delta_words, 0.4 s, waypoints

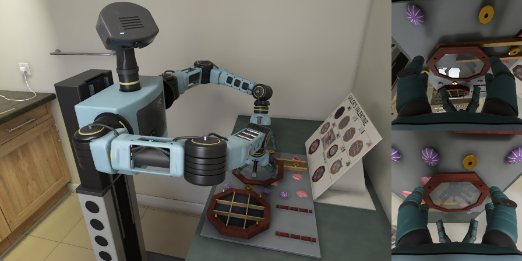R 199 591 853, 12 88 46, -97 0 25, 112, tips 19 -66 131, 19 66 131, -19 66 131, -19 -66 131. L 239 579 1009, -9 93 -36, 94 -4 -33, 112, tips 19 66 131, 19 -66 131, -19 -66 131, -19 66 131. Base. Camera 662, -2 44 90, 100 4 0

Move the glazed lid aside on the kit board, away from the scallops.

R right 2 down 37 away 3 tipaway 2 cw 1 tipright 2t500500500i500500500m500500500 L right 4 down 42 near 7 tipnear 1 ccw 4 tipright 1r500500500 B500500500
